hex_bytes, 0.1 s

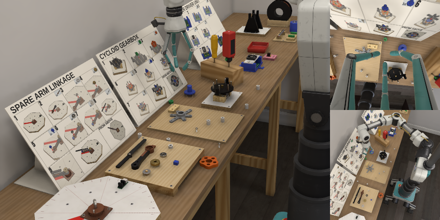R 9 619 1611, 1 100 0, 76 0 65, 36, tips 0 -24 200, 21 12 200, -21 12 200. Camera 770, -3 44 90, 100 6 0

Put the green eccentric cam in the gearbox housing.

8487FD8908017FE59FCBD800800800800800800800800800
